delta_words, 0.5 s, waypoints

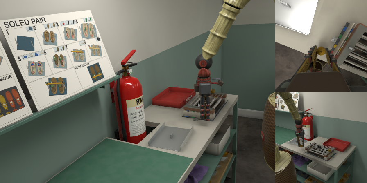R 291 583 1268, -1 100 0, 8 0 100, 31. Base. Camera 645, -3 32 95, 100 9 0

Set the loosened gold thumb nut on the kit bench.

R right 1 down 36 near 11 cw 11 close 7 B500500500
